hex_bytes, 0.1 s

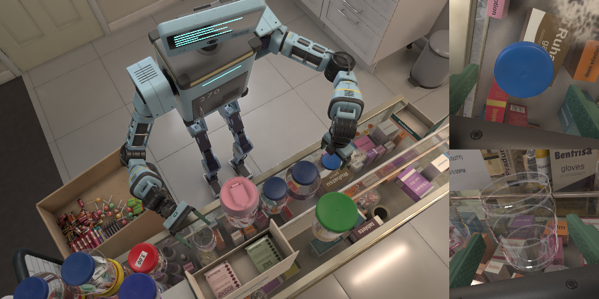R -194 1260 308, 78 22 -59, -60 0 -80, 94. L 325 1269 604, 0 100 -3, 56 -2 -83, 100. Camera 1315, -7 89 46, 100 8 0

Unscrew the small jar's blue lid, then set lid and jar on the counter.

8418046FF7FE7B48072607FA7EF7187797F2803168
